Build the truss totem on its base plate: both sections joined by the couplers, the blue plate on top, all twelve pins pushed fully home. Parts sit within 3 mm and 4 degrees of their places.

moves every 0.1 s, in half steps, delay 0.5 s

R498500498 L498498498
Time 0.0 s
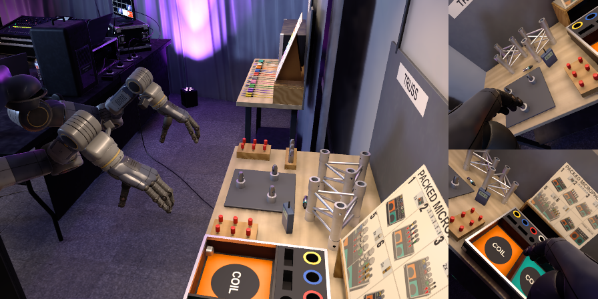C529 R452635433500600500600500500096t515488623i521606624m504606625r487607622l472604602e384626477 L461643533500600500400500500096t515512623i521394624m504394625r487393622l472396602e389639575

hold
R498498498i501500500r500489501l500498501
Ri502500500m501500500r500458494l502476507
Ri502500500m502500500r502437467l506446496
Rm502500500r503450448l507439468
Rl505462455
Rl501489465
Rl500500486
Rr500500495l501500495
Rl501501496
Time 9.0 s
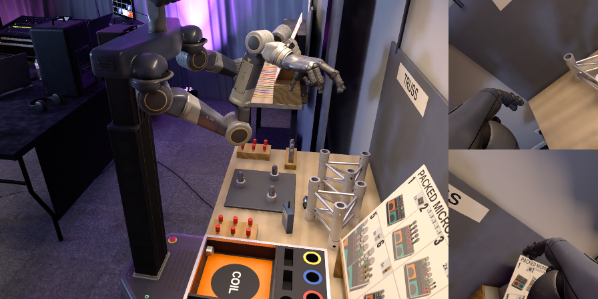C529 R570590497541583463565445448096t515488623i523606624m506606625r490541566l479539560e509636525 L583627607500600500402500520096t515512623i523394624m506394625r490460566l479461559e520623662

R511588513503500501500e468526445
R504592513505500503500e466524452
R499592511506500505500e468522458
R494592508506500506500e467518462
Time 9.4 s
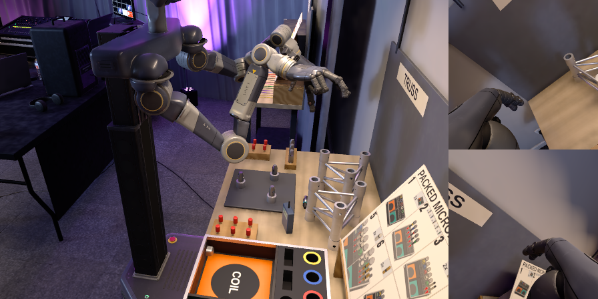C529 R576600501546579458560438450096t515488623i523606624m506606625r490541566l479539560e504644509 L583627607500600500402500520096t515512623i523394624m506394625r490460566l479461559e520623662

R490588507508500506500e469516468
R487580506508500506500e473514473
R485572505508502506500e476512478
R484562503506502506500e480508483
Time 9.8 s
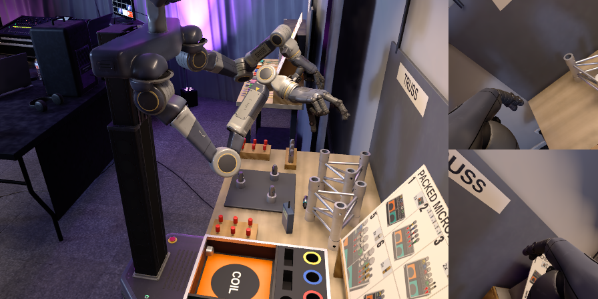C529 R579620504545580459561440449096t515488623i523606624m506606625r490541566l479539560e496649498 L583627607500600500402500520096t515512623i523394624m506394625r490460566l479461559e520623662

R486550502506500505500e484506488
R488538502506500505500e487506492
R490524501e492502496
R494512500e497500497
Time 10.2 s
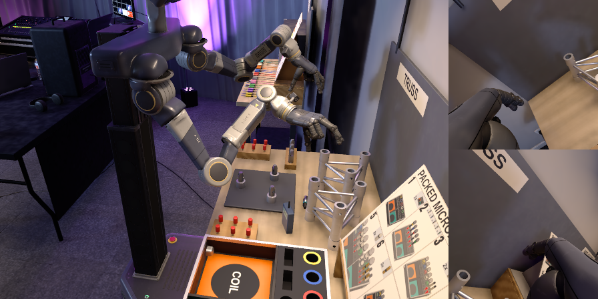C529 R577639506541584463563445445096t515488623i523606624m506606625r490541566l479539560e490653492 L583627607500600500402500520096t515512623i523394624m506394625r490460566l479461559e520623662

R496504501
hold
hold
hold
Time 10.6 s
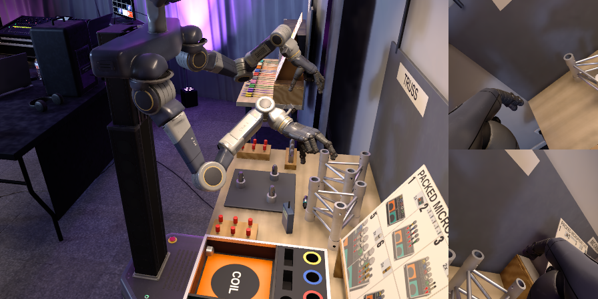C529 R574649506538586466565450443096t515488623i523606624m506606625r490541566l479539560e486654490 L583627607500600500402500520096t515512623i523394624m506394625r490460566l479461559e520623662

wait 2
R497498497
R495498497
hold
R497498499
hold
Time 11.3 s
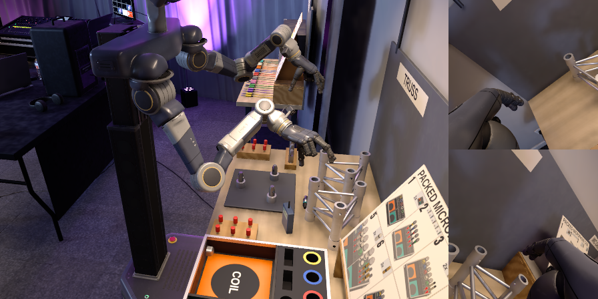C529 R574651507537586467565450443096t515488623i523606624m506606625r490541566l479539560e486654490 L583627607500600500402500520096t515512623i523394624m506394625r490460566l479461559e520623662

Rt500502501i500497501m500498500 Lt500498501i501503501m500502500
R497506499t500510501i500487501m500490500 L494506500499502498500t500490501i501513501m500510500
R497516499t500511501i500486501m500488500 L487516500498506494500t500489501i500515501m500512500
R497528499502502499500t500513501i501489500m500488500 L476532503496510489500t500487501i500511500m500512500
R497536499t500505501i501500500m500498500r500500499 L466550506493514483500t500495501i500499500m500502500
R496534501t500501500i501500500m500499500 L458562507490518480500t500499500i500500499m500501500
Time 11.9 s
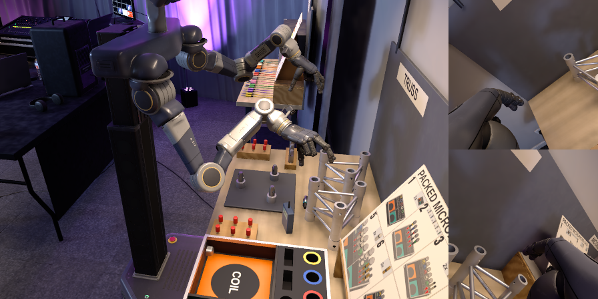C529 R574650507537586467565450443096t515488623i523605624m506606625r490541566l479539560e486654490 L583627607500600500402500520096t515512623i523395624m506394625r490460566l479461559e520623662

R496528501t500503500i500498500m500498500 L454570508491520478500t500497500i500502500m500502500
R497518499t500516500i499491500m500491500r500500498l500500498 L456568507491520478500t500484500i499509501m500509500r500500498l500500499e378590480
Rt501527498i499487500m500486499r500500497l501500497 L459562504491518480500t500501499i500501500m500501500r500500499
Rt500498500i500501500m500499500r500500501l500500501 L468548504493514485500t500498500i500502500m500502500l500500501
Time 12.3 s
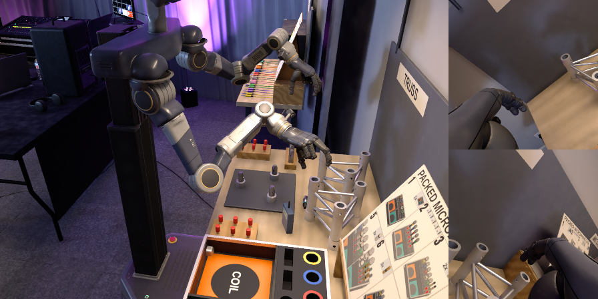C529 R574655506537587467564450442075t515501625i524591626m506593625r490541566l479539560e483656490 L580633608506600498403506525075t515499625i524410626m506407625r490460566l479461559e510634664

L477532501495510491500t500506499i500497499m500499500r500500501
Rt499485500l500500502 L487516500498506494500
L496506499499502498500i500498500
hold
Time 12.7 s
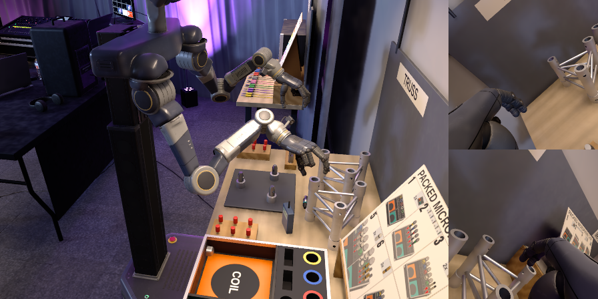C529 R574660507537587467564450442061t515511625i524586626m506588625r490541565l478539558e481658491 L571648609521597488410524538063t515490625i523413626m506412625r490460566l479461559e484654660

hold
hold
hold
L496498499
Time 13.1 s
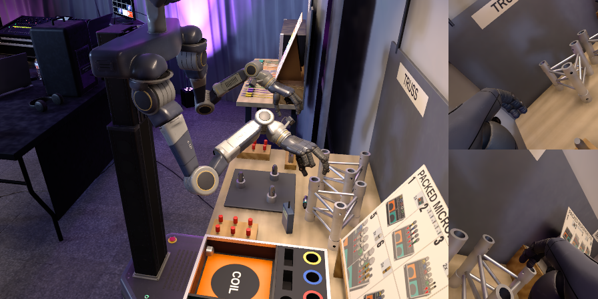C529 R574660507537587467564450442068t515505625i524589626m506589625r490540566l478539560e481658491 L567654609527595484415531542069t515495624i523411625m506411625r490460566l479461560e475659654

hold
L496498499
hold
hold
R500512500t500501500m500498500
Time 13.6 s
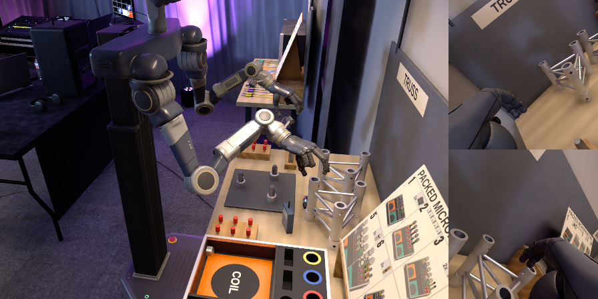C529 R574660507537587467564450442069t515505625i524589626m506589625r490541566l479539560e481658491 L568654609526595483415531542070t515496624i523410625m506411625r490460566l479461560e475659654

R503526503500498500500t500504500i500496500m500495500
R501538504
R501544504t500504500i500496500m500495500e487506500
R501548502t500504500i500496500m500495500
R497546499498500501500i500496500m500495500
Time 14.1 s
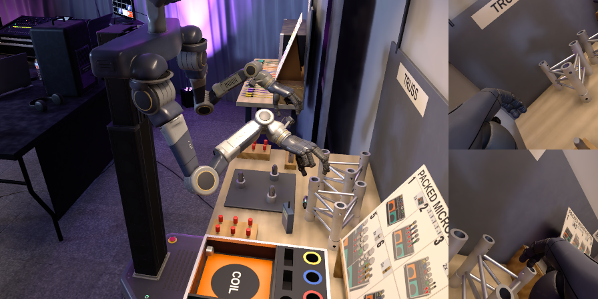C529 R574661507537587467564450442069t515505625i524589626m506589625r490541566l479539560e481658491 L567654609526595483415531542070t515496624i523410625m506411625r490460566l479461560e475659654

R497538499t500504500i500496500m500495500
R497528499t500504500i500495500m500495500
Rt500504500i500495500m500495500
R497502499t500504500i500495500m500495500
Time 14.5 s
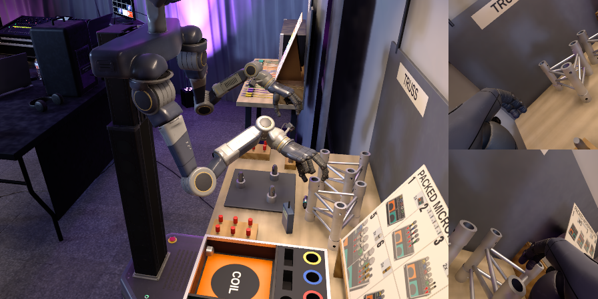C529 R575670508538587467565450442060t515509625i524585626m506583625r490541566l479539560e478660492 L567654609526595483415531542070t515496624i523410625m506411625r490460566l479461560e475659654

Rt500504500i500494500m500495500
Rt500504500i500494500m500495500
Rt500504500i500499500m500495500
Rt500505500m500495500
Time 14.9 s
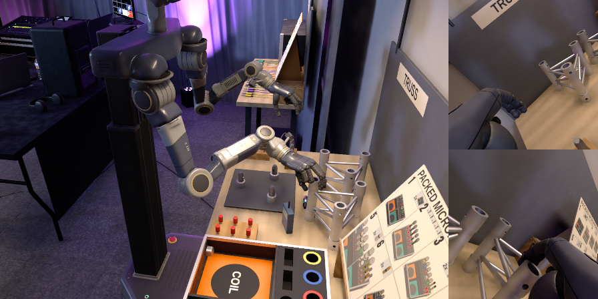C529 R574678508537587466565450443049t515514625i524579626m506577625r490541566l479539560e476661493 L567654609526595483415531542070t515496624i523410625m506411625r490460566l479461560e475659654

Rt500501500i500498500m500499500
Rt501511498i499491498m500495498r500500499l500500499
Rt502522495i498485497m500490496r500500497l501500497
Rt503530491i498484496m500486494
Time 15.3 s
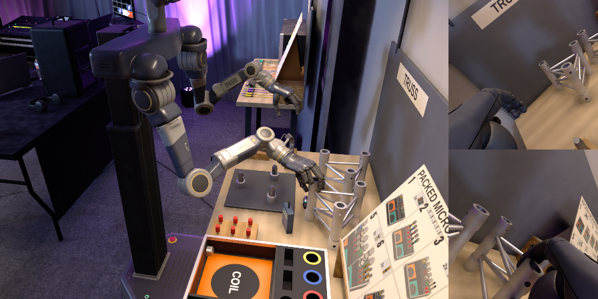C529 R575678507537587466565450443038t515519625i524574626m506569626r490541566l479539560e476661493 L567654609526595483415531542070t515496624i523410625m506411625r490460566l479461560e475659654

Rr500500497l501501497
Rt503530491i499485497m499486495r500500497l501500497
Rt503526492i499487497m499488495l500500498
Rt502521495i499490498m500490497r500500497l500500498
R498490501m500491497l500500498
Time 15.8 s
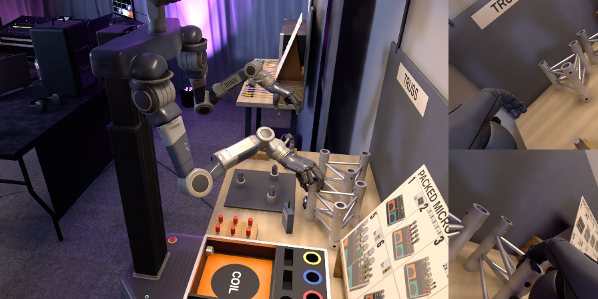C529 R575678507537587467565451443032t515521624i523570625m506567625r490540564l479539557e476661493 L567654609526595483415531542070t515496624i523410625m506411625r490460566l479461560e475659654

R497480499r500500497l500501498
R492460496499498496500t503523494m500490496l500501498
R487442492499494496500t503527492i498489497m500489495r499501498
R472426484498486494500t504530491i498488497m500487494l500501499e477502480
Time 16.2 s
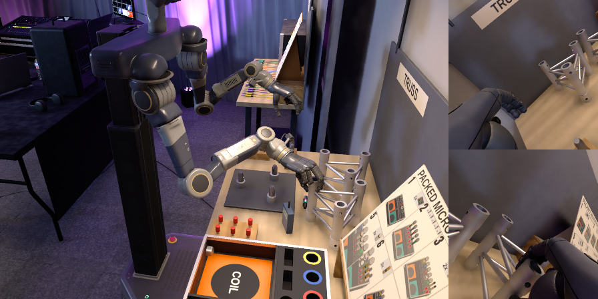C529 R575678507536587467566451443031t515522624i524569625m506567625r491540561l479539554e476661493 L567654609526595484415531542070t515496624i523410625m506411625r490460566l479461560e475659654

R459418475496480495500t504531490i498487497l500501499
R447412466497476497500r500501499
R442412464499472498500l500501499
R440410462499470496500e446506481
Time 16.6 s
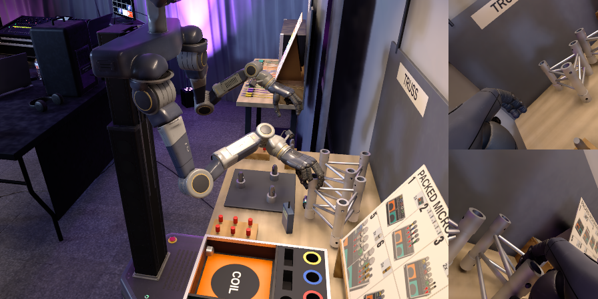C529 R573669506537588469568452445031t514521624i524568625m506567625r490541557l479540552e475661492 L567654609526595483415531542070t515496624i523410625m506411625r490460566l479461560e475659654

R437414461499470496500r500502499e451500478
R432428456499470496500e443504484
R426446452499470496500e432512503
R416470447499470496500e421524548
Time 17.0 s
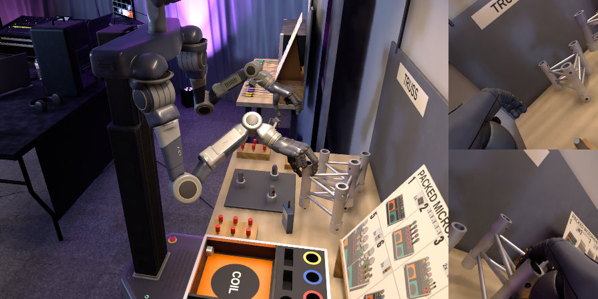C529 R563654500542588476576452456031t515521624i524568625m507566625r490542557l478542551e465663487 L567654609526595483415531542070t515496624i523410625m506411625r490460566l479461560e475659654

R409484443499470496500e425528576
R406490441499470496500
R406494441499470496500e466510551
R406496441499470498500e487504531
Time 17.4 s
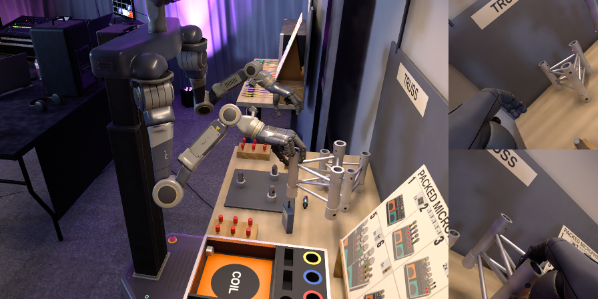C529 R549639491546587486584452475031t515521624i524568625m507566625r490543556l478542551e453664484 L567654609526595483415531542070t515496624i523410625m506411625r490460566l479461560e475659654

R406498441499470498500e501500504
R407498439501468497500e504496478
R411498436501468497500e496490455
R418496433501470497500
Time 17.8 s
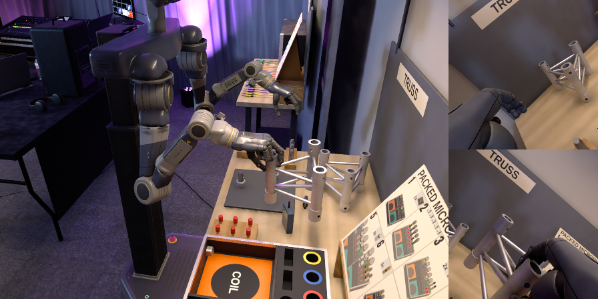C529 R529638479549587496587451494030t515522624i524568625m507566625r490543556l478542551e440668498 L567654609526595483415531542070t515496624i523410625m506411625r490460566l479461560e475659654

R427496435502474499500
R446496448502480499500
R466496467501486497500
R483496486
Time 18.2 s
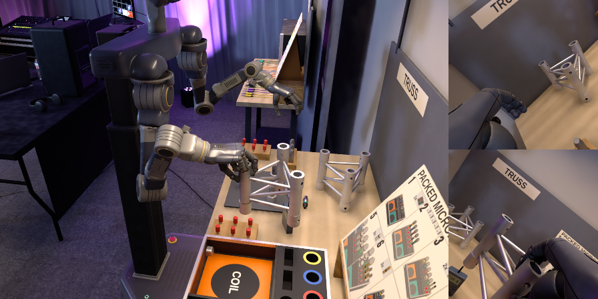C529 R510637466549587507586451515030t515522624i524568625m507566625r490543556l478542551e440667494 L567654609526595484415531542070t515496624i523410625m506411625r490460566l479461560e475659654

hold
R499496503503500497500
hold
L497498499
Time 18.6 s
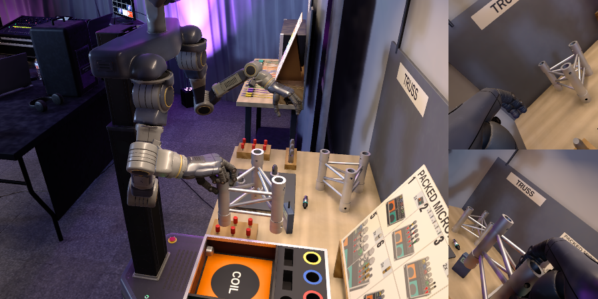C529 R498637454547587514583451527030t515522624i524568625m507566625r490543556l478542551e436663483 L567654609526595484415531542070t515496624i523410625m506411625r490460566l479461560e475659654

R497496499503496495500 L505500488499502498500
R501496496503490495500 L512502473499504496500
R505496490501484496500 L522506451498504494500
R506496486501478496500t505530490i498488497m499487494 L532508429496506493500
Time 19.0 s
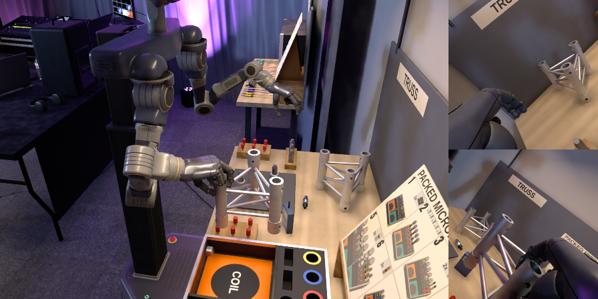C529 R497637454547587515582451528030t515522624i524568625m507566625r490543556l478542551e436662483 L567654609526595484415531542070t515496624i523410625m506411625r490460566l479461560e475659654

R505496484503474497500 L539510417495508491500
R506496486503476497500 L541510412494508489500e551494488
R505496490503482495500 L543508411494508489500e555490487
R502496493503488495500 L543508411494508489500
